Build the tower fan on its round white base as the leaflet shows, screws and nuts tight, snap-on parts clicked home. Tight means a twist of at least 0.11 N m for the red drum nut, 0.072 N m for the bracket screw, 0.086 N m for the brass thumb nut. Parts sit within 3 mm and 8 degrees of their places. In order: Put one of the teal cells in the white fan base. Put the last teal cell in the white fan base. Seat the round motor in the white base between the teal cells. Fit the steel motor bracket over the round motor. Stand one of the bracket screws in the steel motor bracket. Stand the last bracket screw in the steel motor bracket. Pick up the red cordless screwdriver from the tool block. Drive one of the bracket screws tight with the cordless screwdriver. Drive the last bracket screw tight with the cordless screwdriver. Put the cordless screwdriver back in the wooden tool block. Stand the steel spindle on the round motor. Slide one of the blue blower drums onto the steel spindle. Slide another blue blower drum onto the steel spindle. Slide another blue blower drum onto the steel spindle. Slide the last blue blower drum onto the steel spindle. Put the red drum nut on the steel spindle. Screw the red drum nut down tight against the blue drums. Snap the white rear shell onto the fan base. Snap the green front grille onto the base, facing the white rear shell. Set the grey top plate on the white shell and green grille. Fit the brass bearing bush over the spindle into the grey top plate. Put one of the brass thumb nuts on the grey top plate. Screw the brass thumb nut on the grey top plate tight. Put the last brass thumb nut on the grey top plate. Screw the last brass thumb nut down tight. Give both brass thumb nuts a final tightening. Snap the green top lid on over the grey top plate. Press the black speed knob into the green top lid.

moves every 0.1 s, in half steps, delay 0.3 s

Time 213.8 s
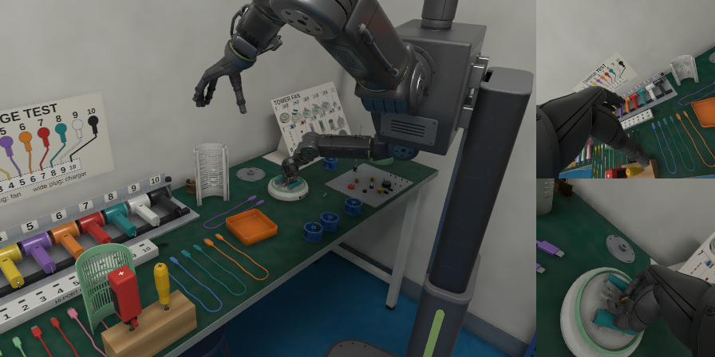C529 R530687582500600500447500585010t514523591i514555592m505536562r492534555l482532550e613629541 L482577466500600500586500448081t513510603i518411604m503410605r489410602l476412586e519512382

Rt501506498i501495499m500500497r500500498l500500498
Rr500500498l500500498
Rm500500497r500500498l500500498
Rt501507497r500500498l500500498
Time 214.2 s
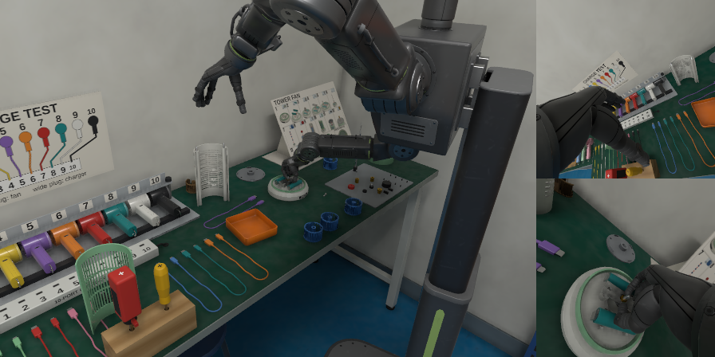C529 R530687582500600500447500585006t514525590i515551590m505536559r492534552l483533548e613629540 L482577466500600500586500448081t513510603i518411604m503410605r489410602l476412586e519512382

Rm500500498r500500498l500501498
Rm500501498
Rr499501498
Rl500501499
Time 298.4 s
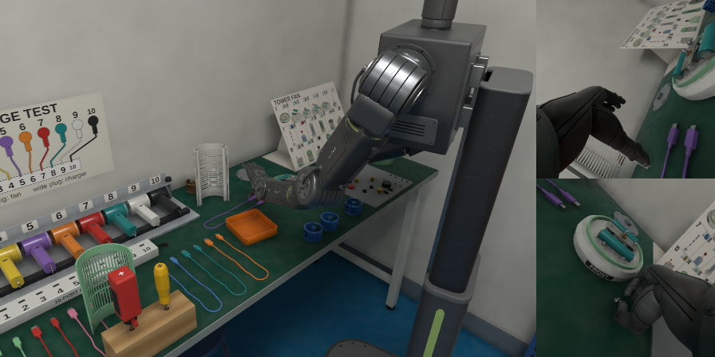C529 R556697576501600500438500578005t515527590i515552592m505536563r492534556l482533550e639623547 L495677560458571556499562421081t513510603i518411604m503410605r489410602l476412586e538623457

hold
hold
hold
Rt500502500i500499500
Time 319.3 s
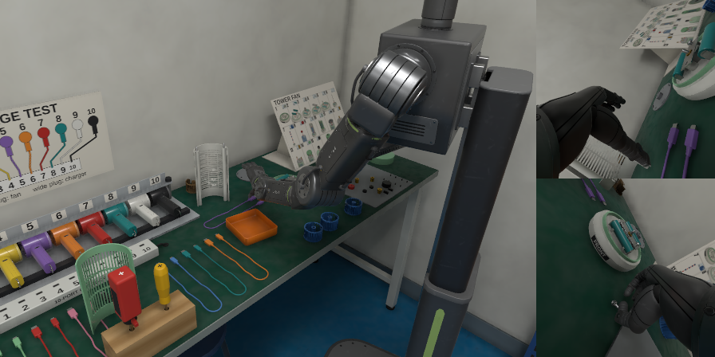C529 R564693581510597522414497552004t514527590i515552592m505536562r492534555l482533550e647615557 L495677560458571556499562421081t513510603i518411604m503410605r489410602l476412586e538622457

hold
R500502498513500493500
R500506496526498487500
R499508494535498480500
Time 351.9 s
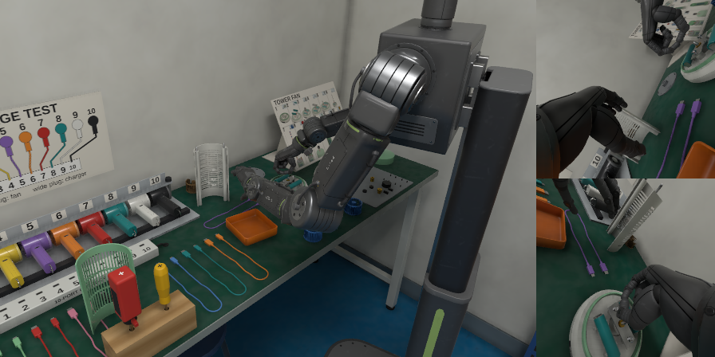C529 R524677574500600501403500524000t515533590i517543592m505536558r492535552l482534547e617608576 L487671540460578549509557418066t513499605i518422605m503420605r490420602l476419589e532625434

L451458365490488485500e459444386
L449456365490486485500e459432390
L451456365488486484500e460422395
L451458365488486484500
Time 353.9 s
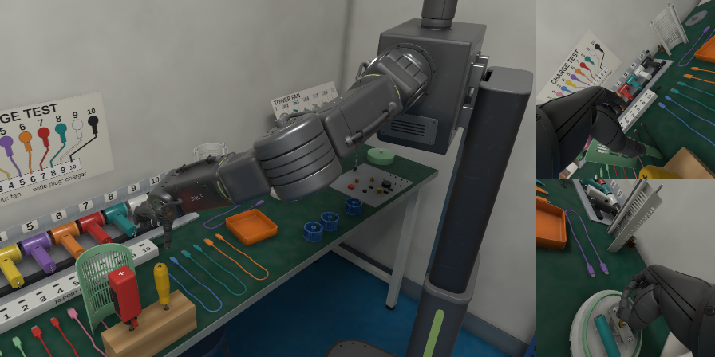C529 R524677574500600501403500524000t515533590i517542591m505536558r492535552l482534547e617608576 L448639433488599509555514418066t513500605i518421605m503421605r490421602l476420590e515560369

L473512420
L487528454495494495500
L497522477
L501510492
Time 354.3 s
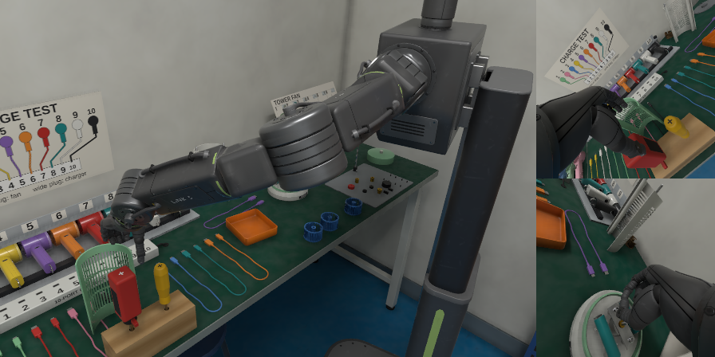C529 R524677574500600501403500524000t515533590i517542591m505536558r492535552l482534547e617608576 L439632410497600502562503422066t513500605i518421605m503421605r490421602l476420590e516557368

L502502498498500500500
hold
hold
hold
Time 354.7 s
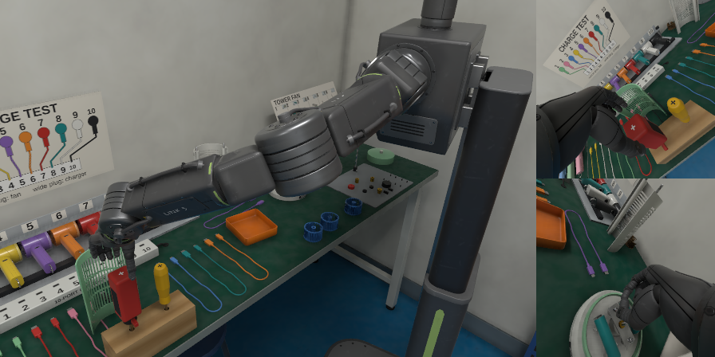C529 R523677574500600501403500524000t515533590i517542591m505536558r492535552l482534547e617608576 L437636404500600500564500423066t513500605i518421605m503421605r490421602l476420590e515560369

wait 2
L504498502
L504496504
hold
L504496502
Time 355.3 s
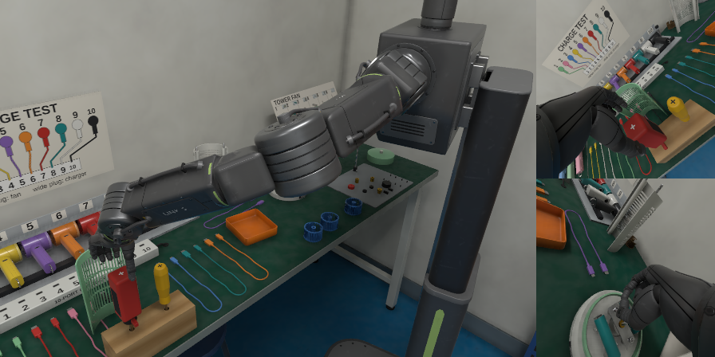C529 R524677574500600501403500524000t515533590i517542591m505536558r492535552l482534547e617608576 L437636404500600499564500423066t513500605i518421605m503421605r490421602l476420590e515560369

L504498500
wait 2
L504516500502496500500
L504536500502494500500
L504550500502492500500
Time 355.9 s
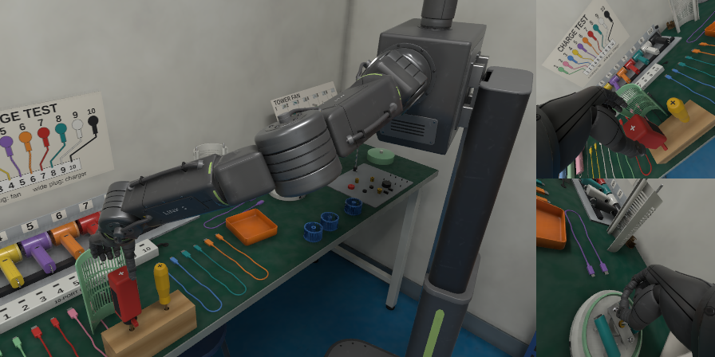C529 R524677574500600501403500524000t515533590i517542591m505536558r492535552l482534547e617608576 L437636404500600499564500423066t513500605i518421605m503421605r490421602l476420590e515560369

L504554502502492500500
L504552502
L504548500500496500500
L504540500
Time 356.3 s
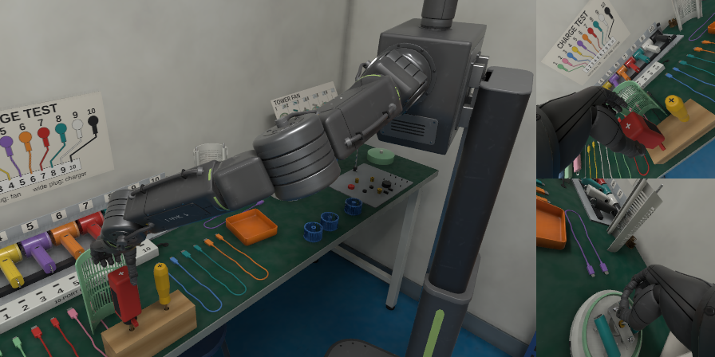C529 R524677574500600501403500524000t515533590i517542591m505536558r492535552l482534547e617608576 L437640404500600500566500425066t513500605i518421605m503421605r490421602l476420590e514562370

L504532500
L504520500
hold
hold
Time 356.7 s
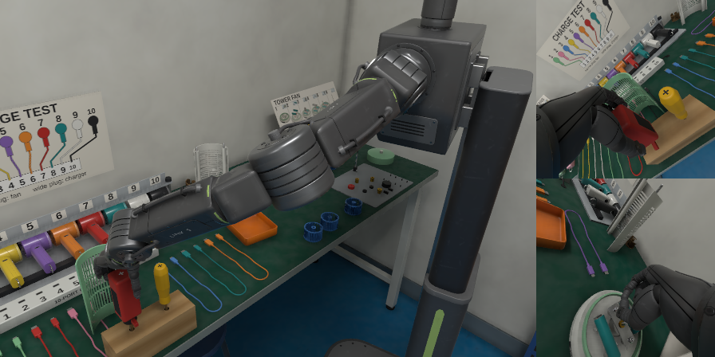C529 R524677574500600501403500524000t515533590i517542591m505536558r492535552l482534547e617608576 L437649404500600501568500427066t513500605i518421605m503421605r490421602l476420590e513567372

hold
hold
Lt500496500i500504500m500505500r500505500l501510502
hold
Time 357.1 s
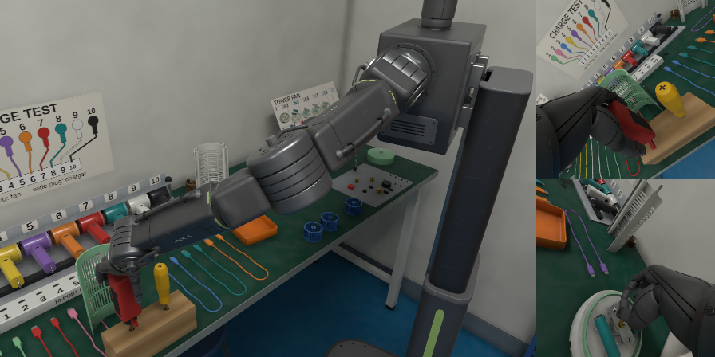C529 R524677574500600501403500524000t515533590i517542591m505536558r492535552l482534547e617608576 L437652404500600501568500427066t513500605i518421605m503421605r490421602l476420590e513569373

Lt500496500i500504500m500505500r500505500l500509501
Lt500496500i500504500m500505500r500505500l500506500
Lt500496500i500504500m500505500r500505500l500505500
Lt500496500i500504500m500505500r500505500l500505500
Lt500496500i500504500m500505500r500505500l500505500
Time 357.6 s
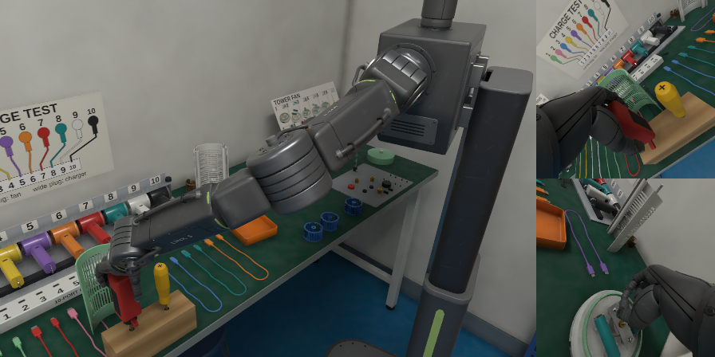C529 R524677574500600501403500524000t515533590i517542591m505536558r492535552l482534547e617608576 L437652404500600501568500427058t513496605i518425605m503426605r490426602l477431592e513569373

Lt500496500i500504500m500505500r500505500l500505500
Lt500496500i500505500m500505500r500505500l500505500
Lt500496500i500505500m499500500r500505500l500505500
Lt500495500i500505500m500499500r500505500l500505500
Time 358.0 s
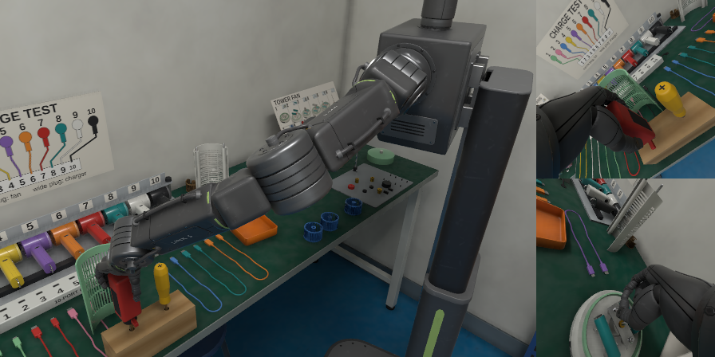C529 R524677574500600501403500524000t515533590i517542591m505536558r492535552l482534547e617608576 L437652404500600501568500427047t513491605i518431605m504433605r490433602l477437592e513569373

Lt500495500i500505500r500499500l500505500
Lt500492499i500504499m500503499r500502500l500496500
Lt502475494i500513497m500508498r500504499
Lt504461485i499522494m500512497r500507499
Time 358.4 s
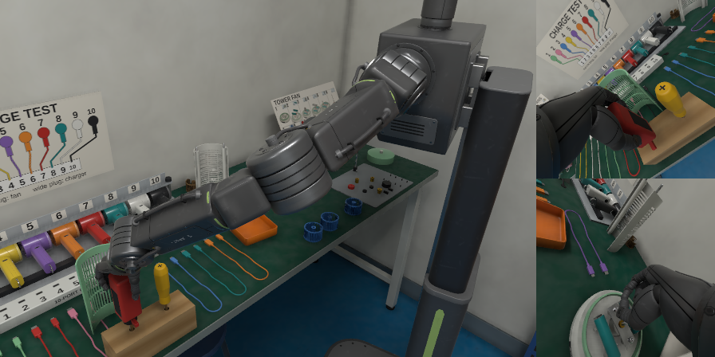C529 R524677574500600501403500524000t515533590i517542591m505536558r492535552l482534547e617608576 L437652404500600501568500427040t513488605i517435606m503434605r490436602l477444592e513569373

Lt505458482i499524493m501512497r500508498
Lt504457481i500527492m501514497l500501500
Ll500502500
Lm500514496
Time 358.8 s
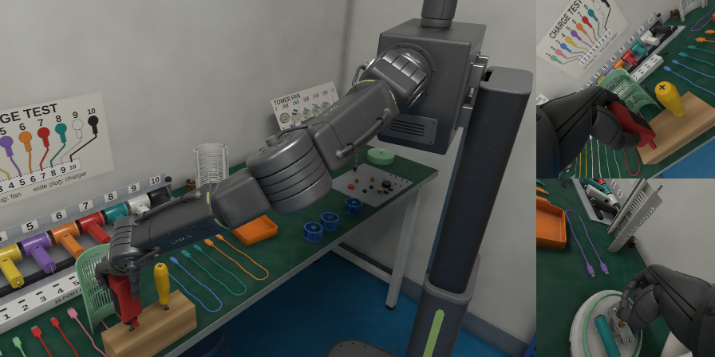C529 R524677574500600501403500524000t515533590i517542591m505536558r492535552l482534547e617608576 L437652404500600501568500427036t514484604i517436605m503436605r489436602l477439592e513569373

Lt502457480r501507499
hold
hold
Rt503504500i499500501m500500501
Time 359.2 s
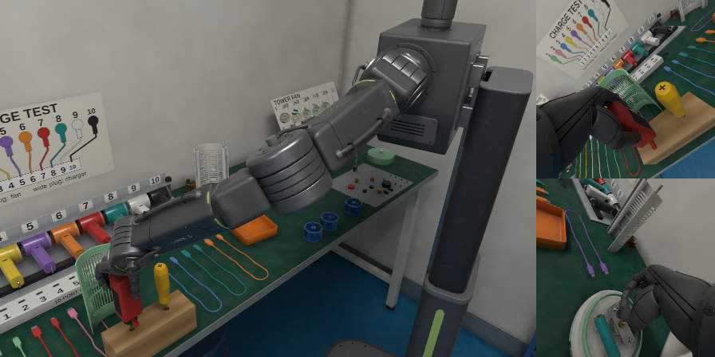C529 R524677574500600501403500524000t515533590i517542591m505536558r492535552l482534547e617608576 L437652404500600501568500427035t514485605i519436605m503437605r490437602l477441592e513569373

Rt518511501i498520509m500499513r500499504l500499500
Rt532522495i499545509m498520541r499503528l501497510
Rt534533485i501566493m498564543r496535548l495513534
Rt520538476i506557481m499590513r493581530l487548537
Rt502534475i507532481m501568491r495579505l482569513
Rt495522482m501529485l488556491
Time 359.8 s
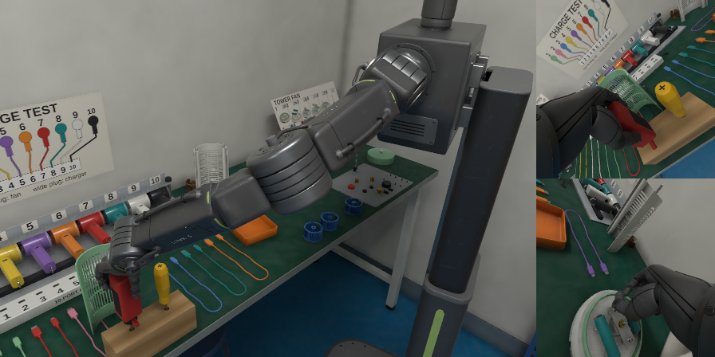C529 R524677574500600501403500524000t532542591i515563601m505536576r492532560l482532549e617608576 L437652404500600501568500427035t514485605i519436605m503437605r490437602l477441592e513569373

Rt497509491i501500500m500504496l496525486
Rt498495504i495481516m499482510r500495503l500505495
Rt494481512i492454525m499443511r502459514l502483510
Rt485470512i494432519m501421483r505426495l509449508
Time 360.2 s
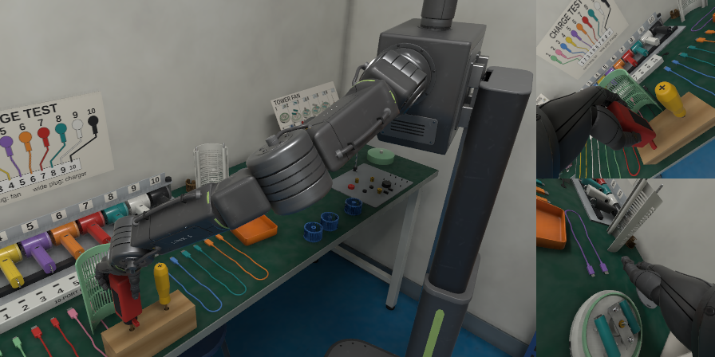C529 R524677574500600501403500524024t552584564i521619583m504623592r485614590l466595579e617608576 L437652404500600501568500427035t514485605i519436605m503437605r490437602l477441592e513569373

Rt475463502i498445507m502438461r505431467l514436484
Rt475469495m502472462r503462456l512454467
Rt483480494m501494482r501490471l508483469
Rt492493497i500496499m501499494
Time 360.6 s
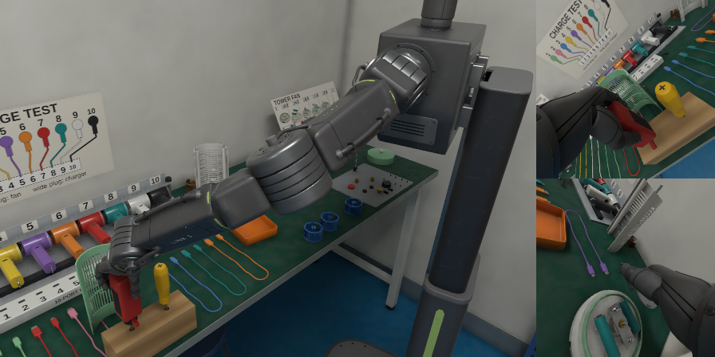C529 R524677574500600501403500524000t546574572i515589604m503582605r487589600l467590582e617608576 L437652404500600501568500427035t514485605i519436605m503437605r490437602l477441592e513569373

Rt497497499i500497499m500500498l501500495
R500500480501504506500t498498499i500495499l500500498 L504488500
R497498441508510519500 L504470500
R495496405512516532500 L502444500
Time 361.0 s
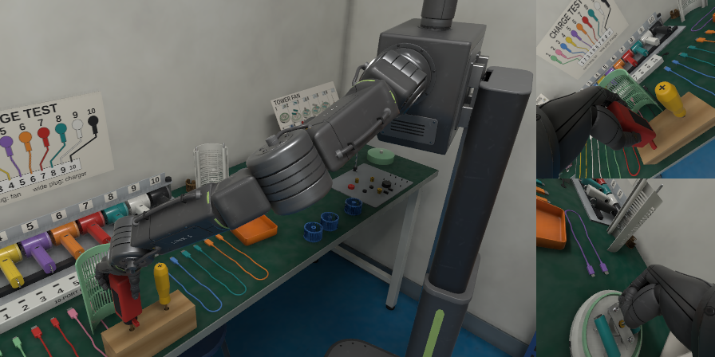C529 R524677574500600501403500524000t519539568i514545606m505537563r491534557l481532552e617608576 L437652404500600501568500427035t514485605i519436605m503437605r490437602l477441592e513569373

R493494384515520542500 L504414498
R492492378515522544500e539582372 L504392500
R492494376517522546500e533576353 L504378500
R490494376517524546500e527566338 L502372502
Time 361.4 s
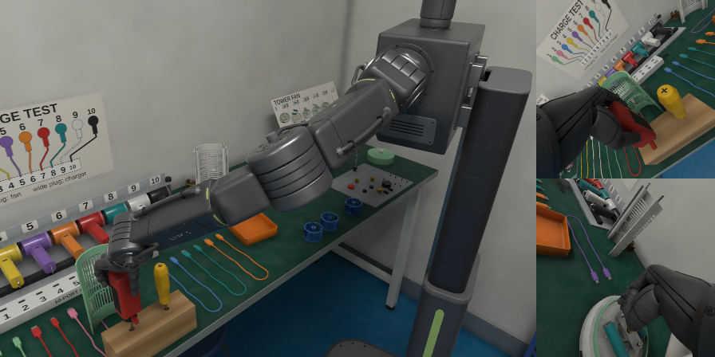C529 R522677567493600504404492527000t518537567i515539604m505537563r491534556l481532550e620613570 L437648404500600501568500427036t514485605i519437605m503437605r490437602l477441592e513566371

R490496376517524546500 L502364502
R492496394514520538500 L502360502
R498496431 L504354500
R500498466 L504352500
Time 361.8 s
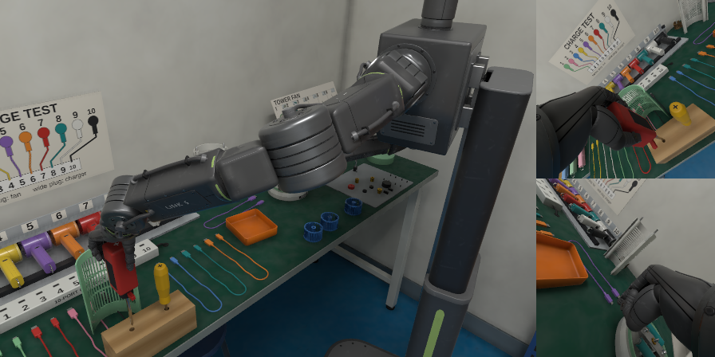C529 R520676547470594515413467537000t518537567i515539604m505537563r491534556l481532550e626625549 L437631404500600501568500427035t514485605i519437605m503437605r490437602l477441592e517556368

L504350502
L504374504
R502498500 L504418502
hold
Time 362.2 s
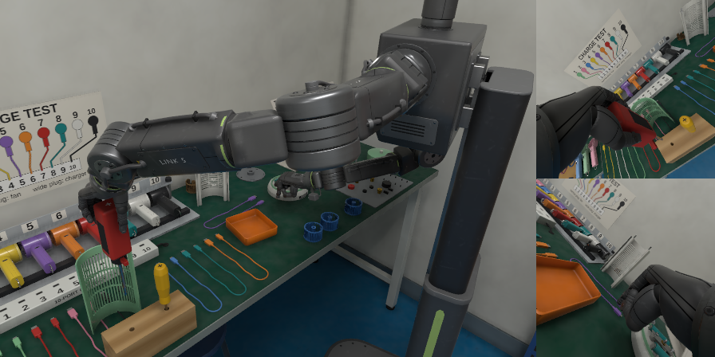C529 R518675534457587523423451541000t518537567i515539604m505537563r491534556l481532550e627630530 L437608404500600501568500427035t514485605i519437605m503437605r490437602l477441592e521548365

hold
hold
hold
hold
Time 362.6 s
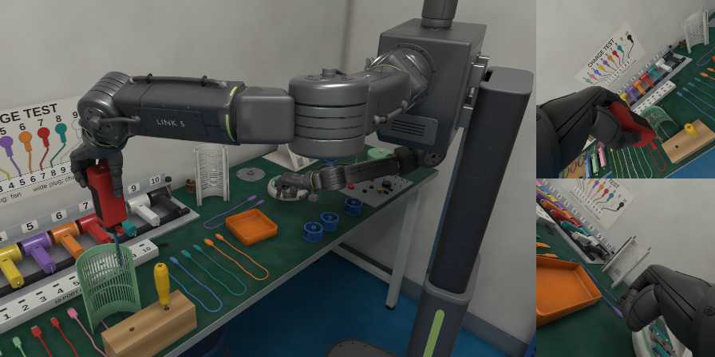C529 R518675534457587523423451541000t518537567i515539604m505537563r491534556l481532550e627630529 L437593404500600501568500427035t514485605i519437605m503437605r490437602l477441592e522545365

hold
R504500502
R505500505
L504496502t501457480i497527491m501514496r501508498
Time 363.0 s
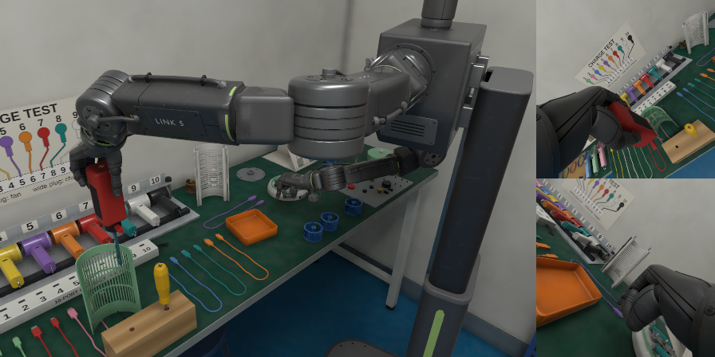C529 R518675534457587523423451541000t518537567i515539604m505537563r491534556l481532550e627630530 L437593404500600501568500427035t514485605i519437605m503437605r490437602l477441592e522545365

hold
L506494503
Lt503457480i502526492
hold
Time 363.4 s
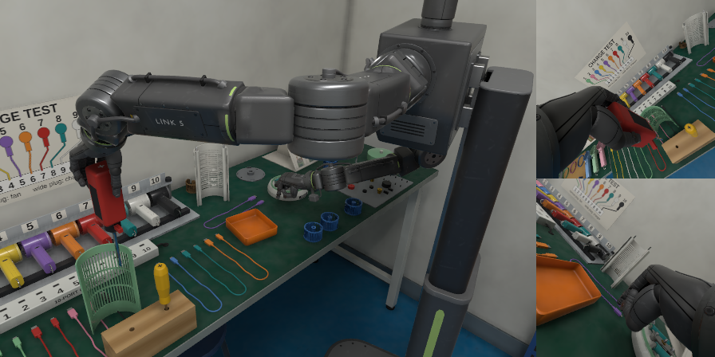C529 R518675534457587523423451541000t518537567i515539604m505537563r491534556l481532550e627630530 L437593404500600501568500427035t513485605i518437605m503437605r490437602l477441592e522545365

hold
B500498493
B499493478
B498487461
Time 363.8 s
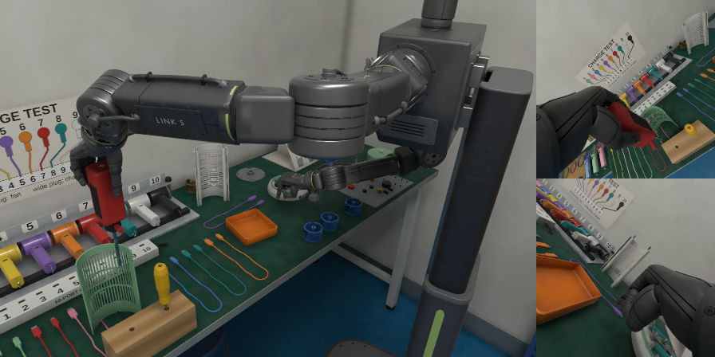C529 R518675534457587523423451541000t518537567i515539604m505537563r491534556l481532550e627630530 L437593404500600501568500427036t513485605i518437605m504436605r490437602l477441592e522545365

R505500507500500502500 L507494509 B498482448
B497480441
B497480441
B498483449
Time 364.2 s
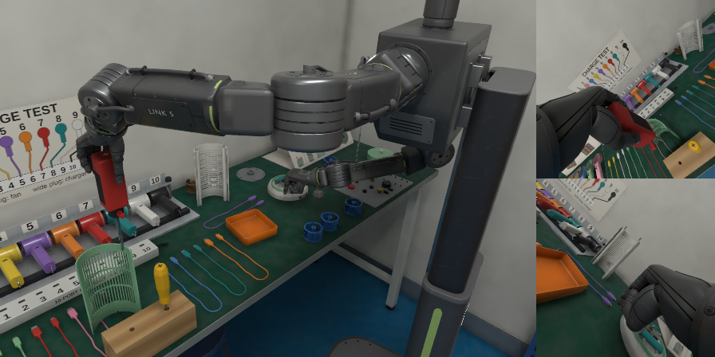C529 R526675544459587527427451547000t518537567i515539604m505537563r491534556l481532550e633630531 L435593421501600501562501422036t513485605i518437605m504436605r490437602l477441592e518545372

B498487463
B499494481
hold
hold
